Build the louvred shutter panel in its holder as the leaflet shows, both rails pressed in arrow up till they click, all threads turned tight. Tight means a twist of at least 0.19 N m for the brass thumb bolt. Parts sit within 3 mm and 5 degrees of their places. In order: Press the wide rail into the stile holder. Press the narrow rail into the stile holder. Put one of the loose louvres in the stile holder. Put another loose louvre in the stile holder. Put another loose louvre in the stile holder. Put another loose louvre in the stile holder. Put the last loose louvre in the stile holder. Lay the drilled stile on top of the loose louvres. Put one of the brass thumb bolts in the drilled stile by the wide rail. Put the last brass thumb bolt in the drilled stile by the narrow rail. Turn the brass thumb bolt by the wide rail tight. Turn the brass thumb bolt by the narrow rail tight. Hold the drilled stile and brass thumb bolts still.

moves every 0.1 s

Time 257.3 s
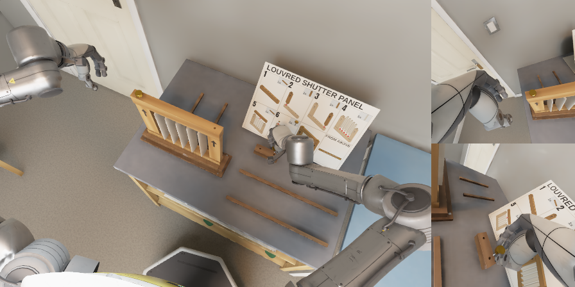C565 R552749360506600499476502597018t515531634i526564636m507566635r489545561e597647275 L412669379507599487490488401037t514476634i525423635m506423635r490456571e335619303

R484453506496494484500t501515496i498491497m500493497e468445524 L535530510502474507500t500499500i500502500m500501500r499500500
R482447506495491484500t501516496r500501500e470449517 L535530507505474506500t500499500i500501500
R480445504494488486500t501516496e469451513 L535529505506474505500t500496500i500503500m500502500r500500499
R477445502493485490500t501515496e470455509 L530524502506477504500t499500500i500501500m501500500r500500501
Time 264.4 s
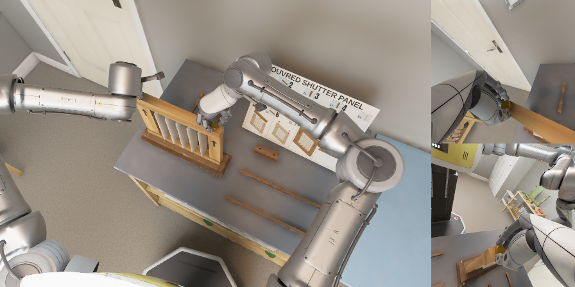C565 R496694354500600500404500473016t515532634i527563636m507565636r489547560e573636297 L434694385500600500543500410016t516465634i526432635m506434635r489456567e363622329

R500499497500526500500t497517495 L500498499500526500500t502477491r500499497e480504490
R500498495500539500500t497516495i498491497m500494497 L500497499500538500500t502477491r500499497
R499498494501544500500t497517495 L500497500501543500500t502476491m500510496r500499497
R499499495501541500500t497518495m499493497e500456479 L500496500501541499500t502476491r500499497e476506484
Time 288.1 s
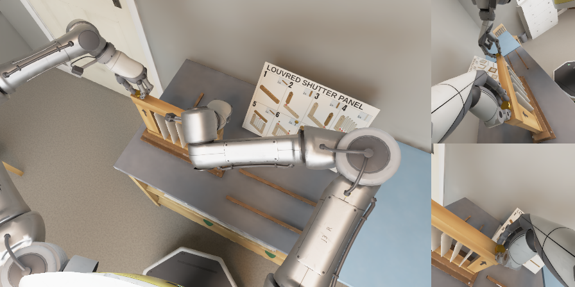C565 R496694354499600500553501585016t516534634i526567635m506566635r489546560e565624298 L434695386501600501407500537016t516467633i525434635m506435635r489453560e357636331

R500499497500549499500t501523492i498488496m500489496e453492520 L501499500499550501500t501477492i498511496e549515529
R500500498499549499500t501523492m500488495e447477513 L501500500499549501500t501478492
R500500499499543499500t501523492e448471507 L501500500500543502500t501478492e547504519
R500500499499533499500t501523492m499489495e458478503 L501500499500533502500t501478492m500510496
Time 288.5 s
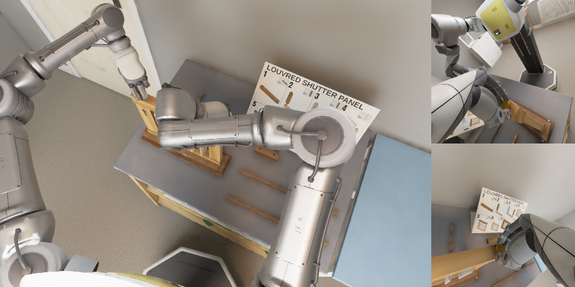C565 R496695354499600500595501530016t516534634i526567635m507566635r489546560e545616303 L434695386502600500454500589016t516466633i525433635m506434635r489453560e375640340

R501500499499521499500t501523492e472487501 L501500499500520502500t501479493
R501500499500509499500t501523492 L501500499500508502500t501478493
Rt501523492 Lt500478493
Rt500521493i498489497m500490497 Lt500478492
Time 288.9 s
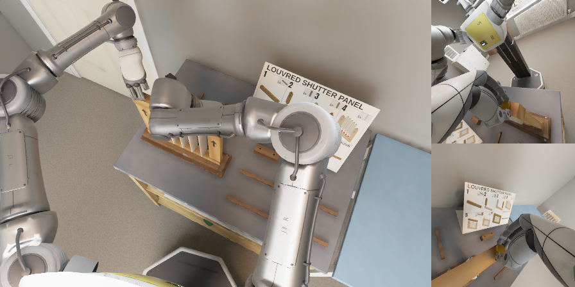C565 R496694354500600500599500512016t516534634i526566635m506566635r489546560e538611303 L434695386501600500471500596016t516466634i525433635m507434635r489453560e380640342

Rt501523492i498488496m500489496 L500500499500500501500t500478492
Rt501524492 Lt500478492
Rt501523492i498489496 Lt500478492
Rt500512497i499494499m500495498 Lt500489497i499506498m500505498
R501499499t500501500i500501500m499500500 Lt500501500i500501500m500501500
Rt500499500m500501500 L501499499i500499500m500499500
R501499499500499501500i500501500
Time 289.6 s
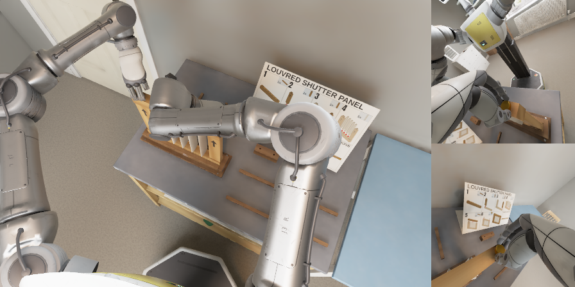C565 R496694354500600500599500512019t516532634i527567636m506567636r489546560e538611303 L434695386501600500471500596019t516467634i526433635m507433635r489453560e381640342

R501498498500498501500i500501500m500501500 L500498499501498501500t500500499i500499500m500499500
R500496498500496500500t500500499m500501500 L500496498501495500500t500501500i500499500m500499500
R499493497500488500500t499496500i499505500m500506500r500500501 L500493498500488500500t499505500i500495500m500495500
R499491497500476500500t499492500i499507500m500508500r500498505 L500490498500477500500t499506501i499493500m500492500r500502505
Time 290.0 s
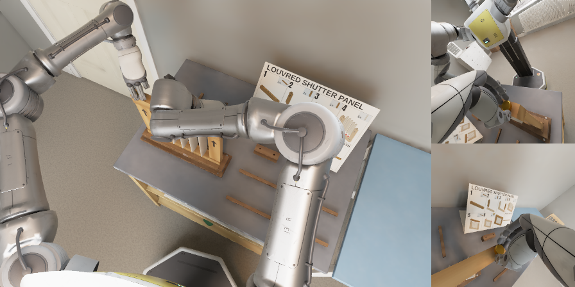C565 R496693354500600500598500521023t515531634i526570636m507569636r489546560e540610302 L434693386500600500463500593023t515469634i526429635m507430635r489453560e378639341

R501491497501464500500t499495500r500497507 L501491497500464500500t499504501i499494500m500494500r500503507e474491489
R502494496501454500500r500497507 L501494496500454500500i500498500m500498500r500503507e463488482
R502496497500449501500r500499506e546504482 L502495497501448499500r500501506e456487477
R503498499500447501500m500500499e551510480 L502496497501446499500e458485472
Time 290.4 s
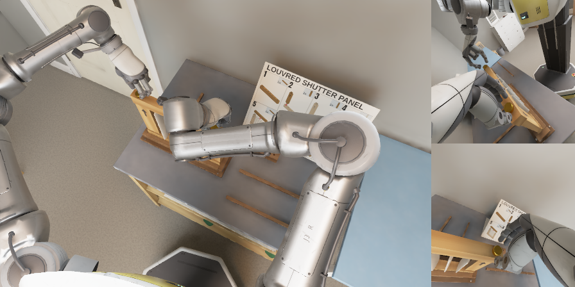C565 R496691353501600500565500576034t515526634i526575636m507576636r489543569e555609296 L434691386499600500414499551033t515473635i525424635m507425635r489457569e363634333

R503498500500446501500 L502497497500446499500e463482471
R503499501500446501500r500500501 L503498497501446499500r500500501
R502498502501450501500e541518480 L502498498502449499500
R501498503501455502500 L502497498502455498500e490474479
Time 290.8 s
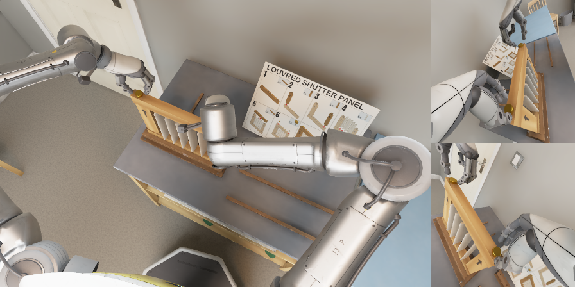C565 R496690354502600499491501600034t514526634i526576636m507576635r489543571e574615287 L435691385498600499403498474033t515473635i526425635m507425635r489457571e349625321

R500497502500459502500 L501497499501460498500
R499499499500461502500 L500498500501461499500
R498500497500461501500 L499498502501460500500
R498500496500461501500 L498498503502460500500
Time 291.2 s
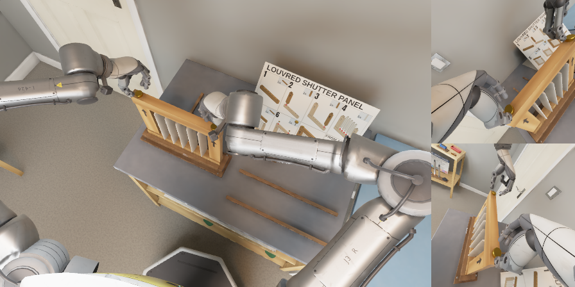C565 R496690354501600500436501577034t514526634i526576636m507576635r489543571e580617282 L435690386499600499436499423033t515473635i526425635m507425635r489457571e348618316

R499499496500460501500e508528509 L499500500502460500500
R500499496500459501500e511555518 L499501497501459500500
R503501498499456501500e502560524 L501501497501456500500
R505502501498451501500 L502501497501451501500
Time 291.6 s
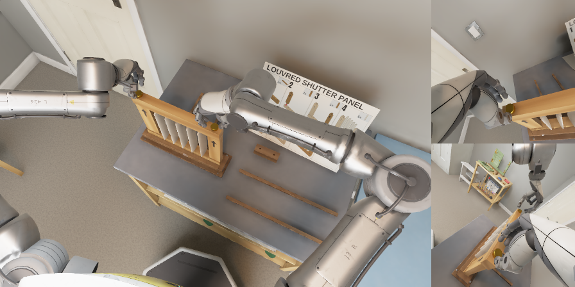C565 R495690353501600501403501524034t515526634i526576636m507576635r489543571e583634288 L434691386501600499494500400033t515473635i526425635m507425635r489457571e354617320

R503503501498453501500 L501502497500454501500
R501505500499463501500 L501505498500463501500
R499505499499476500500 L500505498501476502500
L500501498501490502500
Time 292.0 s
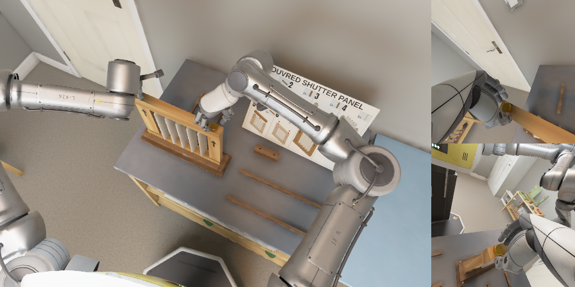C565 R496692354499600501405499469034t515526634i526576636m507576635r489543571e575645298 L434693386501600500547500412033t515473635i526425635m507425635r489457571e366615328

hold
R500499498
hold
hold
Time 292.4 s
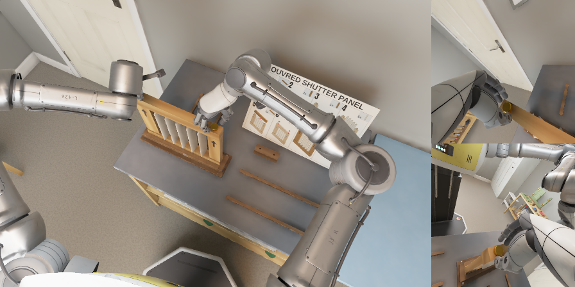C565 R496692354500600500405500467034t515526634i526576636m507576635r489543571e574645298 L434693386500600501548500412033t515473635i526425635m507425635r489457571e367615328

hold
R500500499
hold
hold
hold
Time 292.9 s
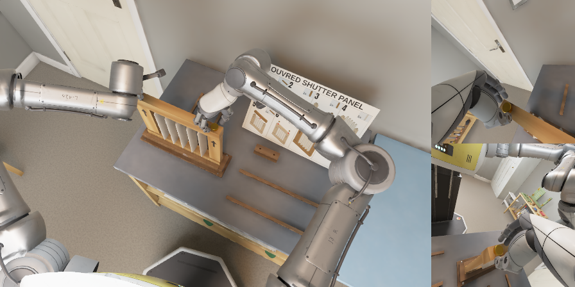C565 R496693354500600500405500467034t515526634i526576636m507576635r489543571e574645299 L434693386500600500548500412033t515473635i526425635m507425635r489457571e368615328

R501502499t500502500i500495499m500497500 L500502499t501495500i500504500m500503500
R501504499t501506500i500494499m500494500 L500504499t501494500i500507500m500507500
R500504499t501509501i500494500m500491501 L501504499t501494500i500510500m500510500
R500502498t501509500i500496500m500496500 L501502498t500500499i500505500m500505500
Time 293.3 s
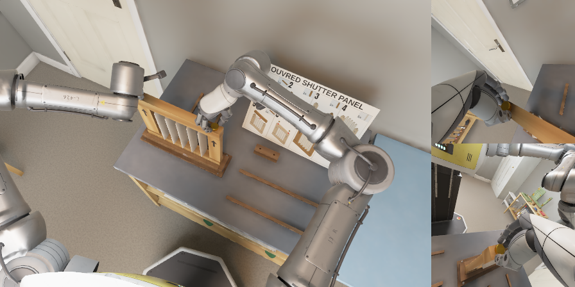C565 R496694354500600500405500467021t515532635i526570635m507569636r489543571e574646299 L434694386500600500548500412020t515469635i526433636m507433636r489457571e368616329

Rt501503500i500496500m500495500 L500501498t500498500i500501500m500500499
Rt500504499i500498500m500497499 Lt501488497i499503499m500503498r500500499
R500500499500501500500t501513496i499493498m500492497r500501498 L500500499500501500500t502479494i499508497m500507497r500500497
Rt502523492i498489496m500489495r500500497 Lt502478492i498510496m500509496
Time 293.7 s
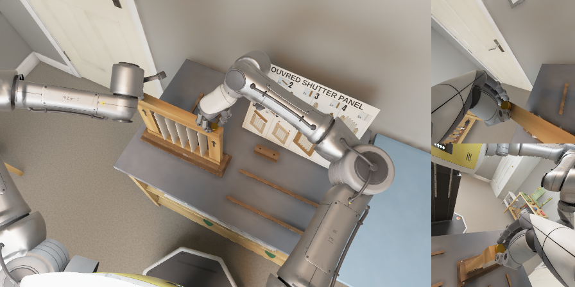C565 R496695354500600500405500468018t516534634i526568635m507567635r489544570e574646299 L434695386500600500547500412017t516467634i526434635m507433634r489457569e368616329

R500500499500502500500t503525491i498488496m500488495r500500497 L500500499500502500500t502477492i498511496m499510496r500500497
R500500498500505500500t502525491i498488496m499488495r500500497e502496498 L500499499500505500500t502476491m499510496r500500497
R500499497500513500500t502525491r500500497 L500499499500512500500t502476491r500500497
R499499497500521500500t502525491r500500497 L499498499500521500500t502476491r500500497e483503492
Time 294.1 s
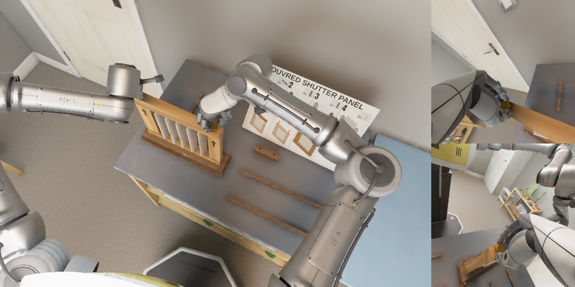C565 R496695354500600500403500478016t516534634i526567635m506566635r489544566e576644297 L434695386500600500539500408016t516466634i525434635m506433634r489457566e365616328

R498498497501533500500t502525491r500501497 L499498500500534500500t502476491r500499497
R498498496501544500500t502525490r500501497 L499497501500544499500t502476491r500499497
R497498497500546500500t502526490r500501497e514469478 L499496501500546499500t502476491r500499497e470508483
R497497498500545501500t502526490 L500496502501545499500t502476491r500499498e479504486
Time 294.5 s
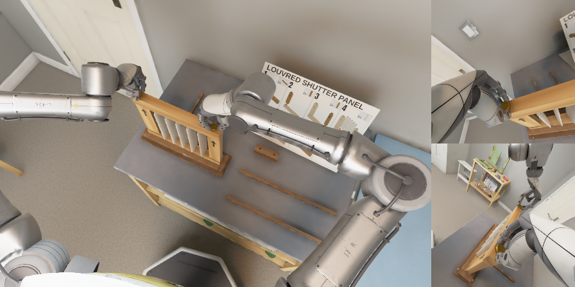C565 R496695354501600499410502543016t516534634i526567635m506566635r489545562e583635288 L434695386499600499473499404017t516467634i525434635m506434634r489455562e352619321

R498497500501544501500t502526491r500501498e504481489 L501496502501544499500t502476491
R499497501501543501500t502526491e503499497 L503496500500544499500t501475491r500498499
R500497501502541501500t502526491i498490497r500502499 L503497499500542499500t501475491
R501498499502539500500t502526491m500490496 L503497498501539499500t501476491e501509506
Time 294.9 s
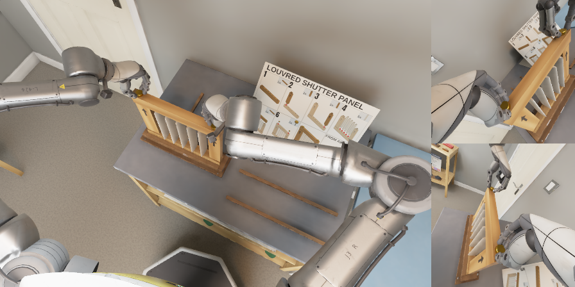C565 R496694355500600499447501585017t516533634i526566635m506565635r489546560e584631285 L435695386499600499425499433016t516467634i525434635m506434634r489454560e349619317

R501498498501539500500t502525491 L502498496501538499500t501476491e498527512
R499498497501542500500t502524491 L501498496500542499500t501476491e502538519
R499499497501546500500t501523492 L501498496499547499500t501476491e513534525
R500499497500549500500t501522492i498490496m500490495 L501498498499549499500t501476491
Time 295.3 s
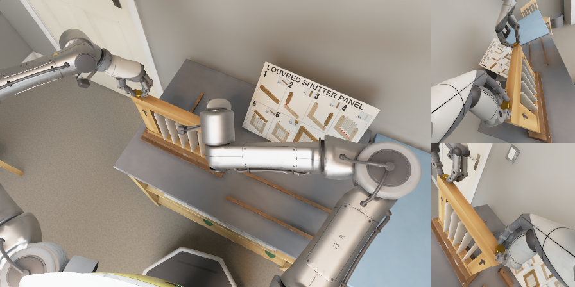C565 R496695354499600500517501599017t516534634i525567635m506566635r489547560e577630292 L434695385500600501400500499016t516466634i525434635m506434634r489453560e349631323

R500499497500549499500t501522493m500491496 L501499499499550500500t501476491
R499499498500549498500t501522493e453490526 L501499500499549501500t500476491
R499499498500550499500t501524491i499489496m500490495e451487522 L501499500499549501500t500476491
R499499498500549499500t501524491i499488496m500489495e446477516 L501499499499549501500t500477492
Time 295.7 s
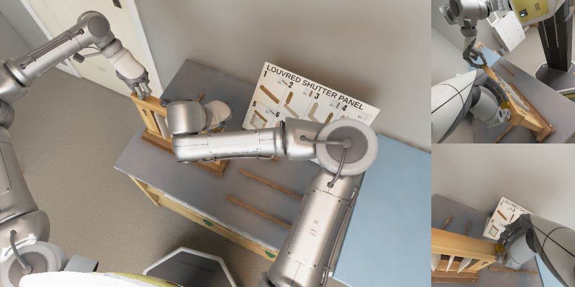C565 R496695354498600500579501561016t516535634i526568635m506566635r489547560e559625302 L434695386501600501426500567016t516466634i525434635m506433634r489453560e363639335

R499500499499548498500t501524491e443467509 L502499499499549501500t500477492e553506523
R500500499499539499500t501524491e449468503 L502499499499540501500t500477492
R500499499500528499500t501524491e464481501 L502499499500528502500t500477492
R501499499500516499500t501524491i497488496 L502499499500515502500t500477492
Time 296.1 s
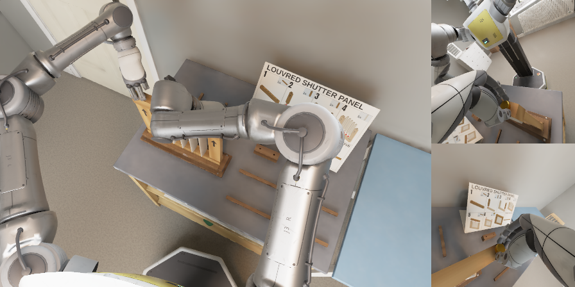C565 R496695354500600500599500517016t516535634i527568635m507567635r489547560e540612303 L434695386501600500467500594016t516466634i525434635m506433634r489453560e379641342

Rt501524491 L501499499500506501500t499477492
Rt501524491 Lt499477492
Rt501524491 Lt499480493i499510497m500509497
Rt501520493i498490497m500490496 L501499498t498487496i499506498m500505498
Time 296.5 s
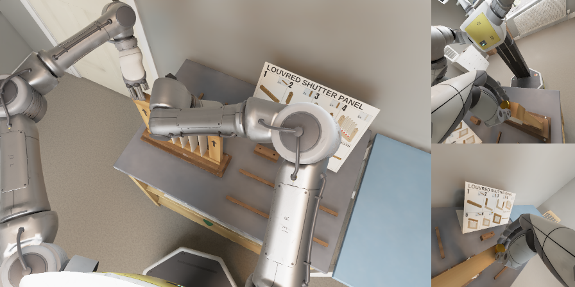C565 R496695354500600500599500512016t516535634i526568635m507567635r489547560e538612304 L434695386501600500472500596016t516466634i526434635m506433635r489453560e380641342

Rt500508498i499496499m500496499 Lt499495499i500502499m500502499
R501499499t500499500i500501500m500501500 Lt500501500i499500500m500500499
L501499498500499501500i500499500m500499500
R501499499500499500500i500501500 L501498498
R500497499500497500500t500500499m500501500 L501496499501497500500t500500499i500499500m500499500
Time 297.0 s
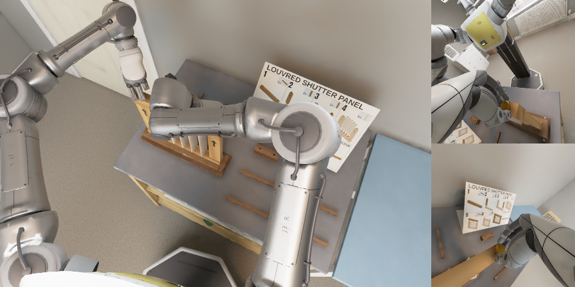C565 R496695354500600500599500513020t516533634i526570635m507568635r489547560e538612304 L434695386500600500470500595020t515468634i526432635m506432635r489453560e380641342

R500495498500494500500t500498500i500502500m500503500 L501494498501494500500t500502500i500497500m500497500
R500492497501484500500t499493500i500507500m500507500r500499503 L500492497500484500500t499506500i500493500m500494500r500501503
R500490496501472501500m500507500r500499505 L500490497500472500500r500502506e481493492
R501492496500460501500t499496500i500504500m500504500r500499506e532496487 L501492497500459499500r500503507e468490486
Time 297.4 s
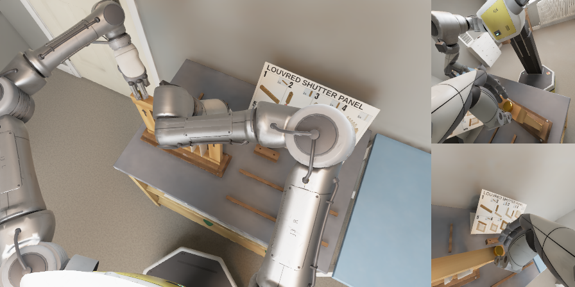C565 R496692354500600500593500537032t515527634i526576635m507575635r489546563e543610301 L434692386499600500448500586031t515473634i526426635m506426635r489455563e374639340

R502495497500451500500i500499500r500499506e541500484 L501494497500451499500t500501500m501499500r500502507e459489480
R502497498500447500500r500499505e549507482 L501496497500447499500e456488475
R503498499500446501500r500498504 L502497497501446499500r500500503e459484472
R504499501500447501500 L503498497501446499500
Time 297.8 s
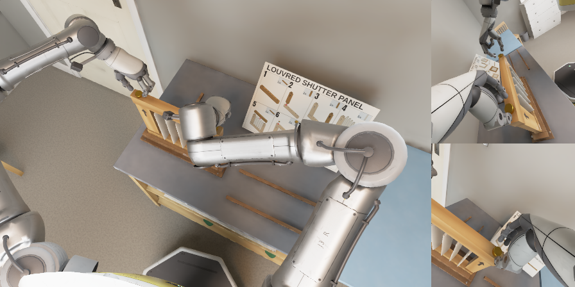C565 R496690354501600499532500595033t515526634i526575635m507576635r489544570e562611293 L435691385498600500401498515033t515474634i526425635m507425635r489457570e356632329

R503499501500447501500e547519478 L503498497501446499500r500500501
R501498502501452502500 L502498498501451499500e483475476
R500497502501457502500 L501498499502457498500
R499498501500460502500 L500498500502460499500
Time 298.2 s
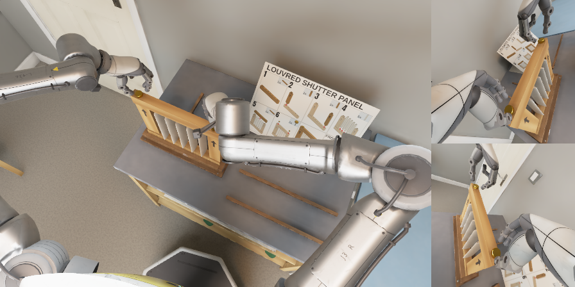C565 R496690355502600500462501593033t515526634i526575635m507576635r489543571e578617285 L435690385499600499415499447033t515474634i526425635m507425635r489457571e348622319

R498499499500461502500e508500492 L499499501501461499500
R498500496500461501500 L498499503501461499500
R499500496500460501500e505515504 L498499501501460499500
R500499497500460501500e510542513 L498499498501459500500
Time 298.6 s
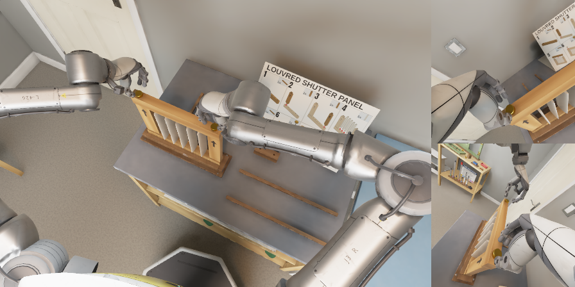C565 R495690354501600501417501555033t515526634i526575635m507576635r489543571e581619283 L434690386501600499460499408033t515474634i526425635m507425635r489457571e348620318

R502500497499459501500e508561521 L499500497501458501500
R504501498499454501500 L501501497501454501500
R504502500499450501500 L502502497501450501500
R502504501498457500500 L501504498501457501500
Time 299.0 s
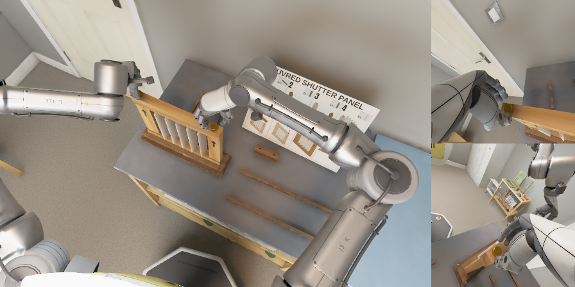C565 R496691354500600502401500490033t515526634i526575635m507576635r489543571e580640293 L434691386501600500528500404033t515474634i526425635m507425635r489457571e358618324

R500506501498468500500 L500506498500468501500e534496518
R499504499499482500500 L500504498500482502500
R499501498499493500500 L500500498500494502500
hold
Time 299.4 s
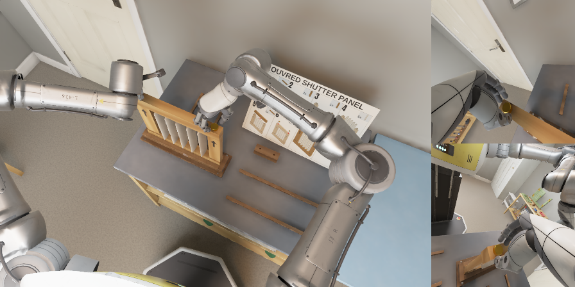C565 R496693355499600500406499467033t515526634i526575635m507576635r489543571e574645298 L434693386500600500549500413033t515474634i526425635m507425635r489457571e366617329

R500499498
hold
hold
R501502499t500503500i500497500m500497500 L501502499t500498500i500502500m500502500
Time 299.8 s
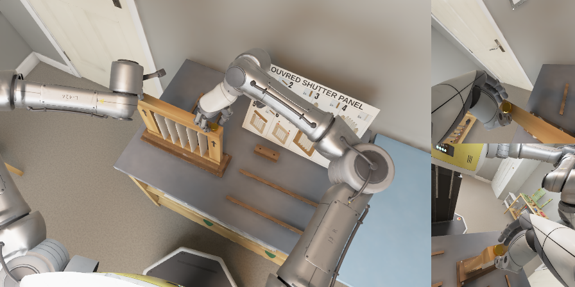C565 R496693355499600500406499467033t515526634i526575635m507576635r489543571e573645299 L434693386500600500548500412033t515474634i526425635m507425635r489457571e367617329

R501504498500501499500t501506500i500494500m500493500 L501504499t501495500i500506500m500506500
R500504498t501509500i500491500m500490500 L500504499t501492500i500509500m500509500
R500502498t501504500i500495500m500495500 L500502498t500499500i499500500m499500500
Rt500503500i499500500m500495500 L500501498t500492498i499502499m500502499r500500499
